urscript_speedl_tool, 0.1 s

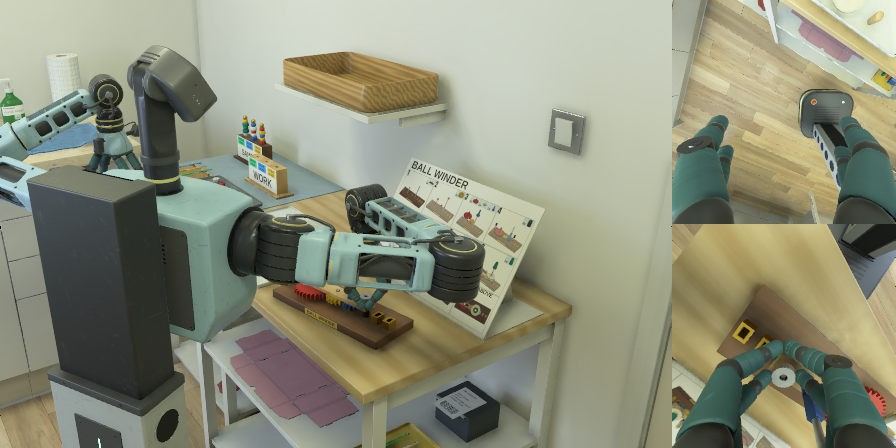R 64 744 1318, 1 100 0, -100 1 7, 0, tips 18 -7 130, 19 6 130, -19 19 131, -19 -21 131. L -504 574 1545, 0 100 0, 88 0 -47, 112, tips 19 66 131, 19 -66 131, -19 -66 131, -19 66 131. Base. Camera 1620, 0 40 92, 100 0 0

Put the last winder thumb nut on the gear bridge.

speedl(in_tool([0.000, 0.000, 0.000, 0.00, 0.00, 0.00]), a=5) # right
rq_move(194) # right
set_thumb([0.000, -0.079, 0.005]) # right
set_index([0.000, 0.083, 0.006]) # right
set_middle([0.000, 0.036, 0.005]) # right
set_ring([0.000, -0.035, 0.005]) # right
speedl(in_tool([0.000, 0.000, 0.000, 0.00, 0.00, 0.00]), a=5) # left
rq_move(0) # left
set_thumb([0.000, 0.000, 0.000]) # left
set_index([0.000, 0.000, 0.000]) # left
set_middle([0.000, 0.000, 0.000]) # left
set_ring([0.000, 0.000, 0.000]) # left
set_base([0.000, 0.000, 0.00])
